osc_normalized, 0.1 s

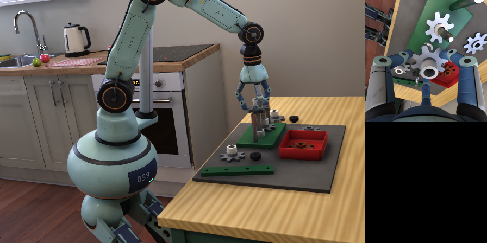R 346 276 141, 0 0 -100, 97 24 0, 61, tips 0 -39 147, 32 20 146, -33 19 146. Base. Camera 1054 -973 587, -61 73 -31, 79 60 -12

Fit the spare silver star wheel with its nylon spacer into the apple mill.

[0.001, 0.001, -0.057, 0.000, 0.000, 0.000, 0.36, 0.000, 0.000, 0.000, 0.000, 0.000, 0.000, 0.000, 0.000, 0.000, 0.000, 0.000, 0.000]
